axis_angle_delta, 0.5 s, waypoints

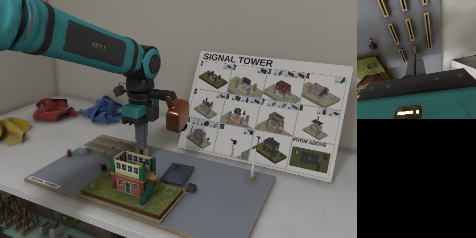R 719 -140 48, 0 0 -100, 99 -16 0, 2. Camera -62 -475 450, 89 27 -36, 29 -96 2

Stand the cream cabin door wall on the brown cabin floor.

position: -2.0 -1.0 4.9; rotation: -0.07 0.00 1.00 9.7; gripper: 0.0
